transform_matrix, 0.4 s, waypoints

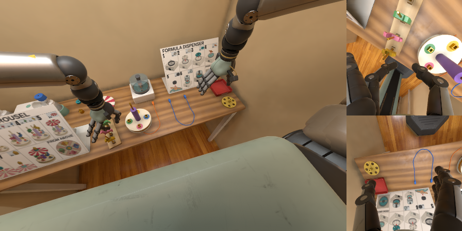R 458 -322 267, 0 0 -100, 0 100 0, 126, tips 0 -75 145, 23 74 147, 0 74 147, -23 74 147. L 452 206 151, -6 7 -100, 57 -82 -9, 31, tips 0 26 145, 23 -103 129, 0 -23 147, -23 -102 129. Base. Camera 120 -19 669, 50 -14 -86, -27 -96 0
right matrix: -1.000 0.000 -0.002 0.458 0.000 1.000 0.001 -0.322 0.002 0.001 -1.000 0.267; gripper: 0.126; thumb: 0.000 -0.075 0.145; index: 0.023 0.074 0.147; middle: 0.000 0.074 0.147; ring: -0.023 0.074 0.147
left matrix: 0.821 0.569 -0.058 0.452 0.571 -0.818 0.068 0.206 -0.009 -0.089 -0.996 0.151; gripper: 0.031; thumb: 0.000 0.026 0.145; index: 0.023 -0.103 0.129; middle: 0.000 -0.023 0.147; ring: -0.023 -0.102 0.129
base: 0.000 0.000 0.000

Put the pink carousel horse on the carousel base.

right matrix: -1.000 0.000 -0.001 0.458 0.000 1.000 0.002 -0.322 0.001 0.002 -1.000 0.267
left gripper: 0.025; thumb: 0.000 0.022 0.144; index: 0.023 -0.102 0.129; middle: 0.000 -0.017 0.145; ring: -0.023 -0.102 0.130
